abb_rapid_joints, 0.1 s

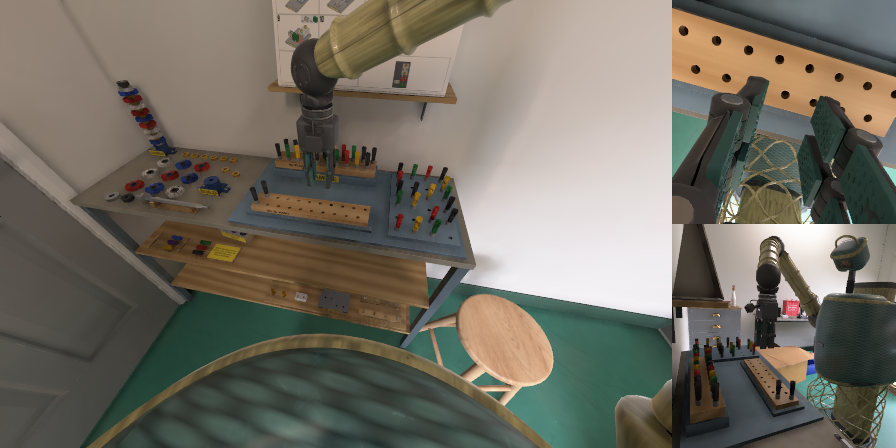R joints 140 5 59 104 -41 -62 69, 581 179 150, 1 1 -100, 5 -100 -1, 33. Torso joints 418. Base. Camera 127 20 486, 66 17 -73, 25 -97 0
MoveAbsJ [140.2,4.9,58.6,103.8,-40.7,-62.4,68.9], vmax, fine, tool0;
g_MoveTo 33.5;
Set_torso [417.7];
Set_base [0.0,0.0,0.0];

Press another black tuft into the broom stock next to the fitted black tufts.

MoveAbsJ [141.0,9.6,56.3,107.7,-42.4,-62.1,67.2], vmax, fine, tool0;
